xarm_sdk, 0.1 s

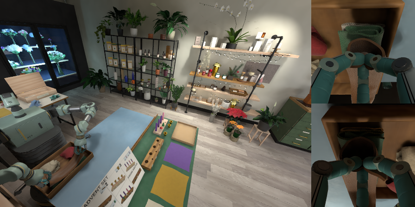R 506 -174 110, 0 29 -96, -86 48 15, 5, tips 0 -11 145, 8 4 144, -10 5 144. L 509 77 109, 0 -30 -96, 87 47 -15, 2, tips 0 9 145, 7 -1 144, -10 -5 145. Base. Camera 1316 -275 1039, -31 80 -51, 92 40 6
right.set_servo_cartesian([505.6, -174.2, 109.8, 171.3, 14.7, -121.6])
right.set_gripper_position(28)
right.move_thumb(0.0, -11.1, 144.5)
right.move_index(7.9, 4.2, 143.6)
right.move_middle(-10.0, 4.6, 144.5)
left.set_servo_cartesian([508.5, 76.8, 109.3, -171.3, 14.9, 120.5])
left.set_gripper_position(12)
left.move_thumb(0.0, 9.0, 144.5)
left.move_index(6.9, -1.1, 144.1)
left.move_middle(-9.7, -5.3, 145.5)
base.move(0.0, 0.0, 0.0)

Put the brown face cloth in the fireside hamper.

right.set_servo_cartesian([505.5, -173.6, 108.9, 171.3, 14.7, -121.5])
right.set_gripper_position(0)
right.move_thumb(0.0, -8.2, 143.2)
right.move_index(3.7, 2.1, 141.4)
right.move_middle(-4.9, 2.4, 141.3)
left.set_servo_cartesian([508.6, 76.8, 108.3, -171.3, 14.9, 120.5])
left.set_gripper_position(0)
left.move_thumb(0.0, 5.7, 142.7)
left.move_index(1.7, -0.7, 141.7)
left.move_middle(-1.6, -0.9, 141.3)
base.move(0.1, -0.1, 0.0)
